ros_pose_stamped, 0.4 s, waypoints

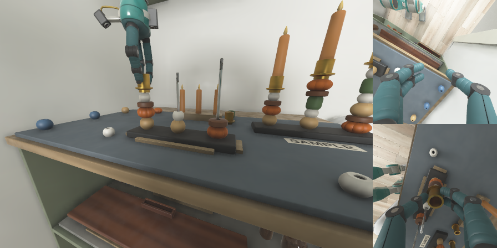R 507 78 160, 0 -1 -100, 100 0 0, 24, tips 0 -21 146, 12 18 147, -12 21 147. L 405 341 187, 0 0 -100, -9 100 0, 42, tips 0 30 146, 12 -29 146, -12 -29 147. Base. Head -4 16. Camera 185 -6 131, 96 -7 -27, -7 -100 0
right_pose: {position: {x: 0.5073, y: 0.0781, z: 0.1598}, orientation: {x: 0.707, y: 0.707, z: -0.005, w: 0.002}}
right_gripper: {position: 0.0240}
right_thumb: {thumb_x: 0.0000, thumb_y: -0.0213, thumb_z: 0.1458}
right_index: {index_x: 0.0115, index_y: 0.0182, index_z: 0.1468}
right_middle: {middle_x: -0.0115, middle_y: 0.0213, middle_z: 0.1466}
left_pose: {position: {x: 0.4046, y: 0.3407, z: 0.1873}, orientation: {x: 0.047, y: -0.999, z: 0.002, w: 0.002}}
left_gripper: {position: 0.0423}
left_thumb: {thumb_x: 0.0000, thumb_y: 0.0304, thumb_z: 0.1456}
left_index: {index_x: 0.0115, index_y: -0.0292, index_z: 0.1464}
left_middle: {middle_x: -0.0115, middle_y: -0.0289, middle_z: 0.1467}
base: {forward: 0.0000, left: 0.0000, turn_left: 0.000}
head: {pan: -0.070, tilt: 0.273}

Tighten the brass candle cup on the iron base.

right_pose: {position: {x: 0.5083, y: 0.0783, z: 0.1590}, orientation: {x: 0.802, y: 0.597, z: -0.006, w: -0.001}}
right_gripper: {position: 0.0043}
right_thumb: {thumb_x: 0.0000, thumb_y: -0.0061, thumb_z: 0.1397}
right_index: {index_x: 0.0115, index_y: 0.0064, index_z: 0.1421}
right_middle: {middle_x: -0.0115, middle_y: 0.0103, middle_z: 0.1426}
left_pose: {position: {x: 0.4050, y: 0.3403, z: 0.1873}, orientation: {x: 0.046, y: -0.999, z: 0.001, w: 0.001}}
left_gripper: {position: 0.0428}
left_thumb: {thumb_x: 0.0000, thumb_y: 0.0309, thumb_z: 0.1455}
left_index: {index_x: 0.0115, index_y: -0.0293, index_z: 0.1463}
left_middle: {middle_x: -0.0115, middle_y: -0.0290, middle_z: 0.1466}
base: {forward: -0.0001, left: -0.0001, turn_left: 0.000}
